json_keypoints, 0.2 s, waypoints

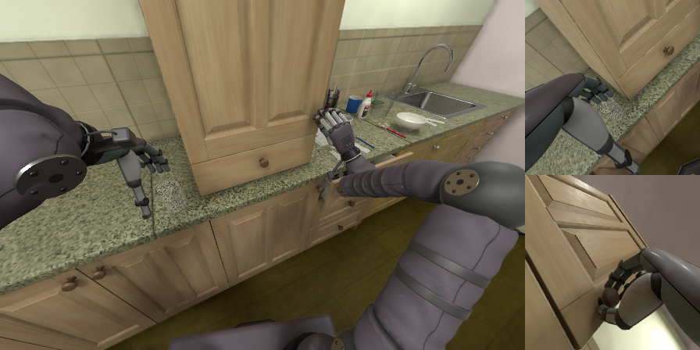R 672 -293 1127, 94 29 17, -28 40 87, 29, tips 15 20 139, 21 63 141, 4 64 141, -12 57 136, -27 59 121. L 371 182 1138, 4 -14 -99, -100 -1 -3, 114, tips 15 24 137, 21 -109 141, 4 -109 140, -13 -110 136, -28 -111 118. Camera 56 -11 1423, 75 -9 -65, -12 -99 0
{"right": {"points": [558.7, -327.6, 1106.9, 678.6, -302.8, 1105.5, 665.2, -283.3, 1148.0], "thumb": [14.8, 20.1, 139.1], "index": [21.4, 62.8, 140.6], "middle": [3.9, 64.5, 140.8], "ring": [-12.5, 56.9, 136.1], "little": [-27.3, 58.7, 120.8]}, "left": {"points": [366.6, 198.5, 1256.5, 303.8, 181.4, 1135.4, 437.9, 182.9, 1140.0], "thumb": [15.1, 24.4, 137.4], "index": [21.0, -109.2, 140.6], "middle": [4.0, -109.3, 140.5], "ring": [-12.5, -110.0, 135.9], "little": [-28.1, -111.1, 118.1]}}

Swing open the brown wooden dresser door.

{"right": {"points": [536.7, -332.2, 1109.9, 654.8, -305.3, 1112.7, 646.3, -291.7, 1141.8], "thumb": [16.8, 41.1, 134.1], "index": [20.6, 50.1, 136.4], "middle": [4.5, 55.7, 137.5], "ring": [-12.5, 57.0, 136.2]}, "left": {"points": [366.3, 198.5, 1256.4, 303.7, 181.4, 1135.2, 437.8, 182.9, 1140.0]}}
